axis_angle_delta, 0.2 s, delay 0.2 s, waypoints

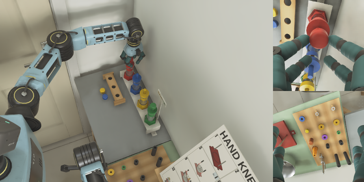R 284 29 282, 0 0 -100, 0 100 0, 112, tips 19 -66 131, 19 66 131, -19 66 131, -19 -66 131. L 467 584 199, 0 1 -100, 88 47 1, 25, tips 18 21 131, 19 -20 131, -19 -18 131, -19 16 130. Base. Camera 359 -248 1308, 9 51 -85, 100 -8 5

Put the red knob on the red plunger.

right position: 0.0 0.0 0.0; rotation: 0.66 -0.75 -0.04 0.1; index: 0.0 0.0 0.0; middle: 0.0 0.0 0.0
left position: 0.0 0.1 -0.2; rotation: -0.09 -0.12 0.99 0.7; gripper: 1.0; thumb: 0.0 -0.2 0.0; index: 0.0 0.3 -0.1; middle: 0.0 0.0 0.0; ring: 0.0 0.0 0.0
base: 0.0 -0.1 0.0
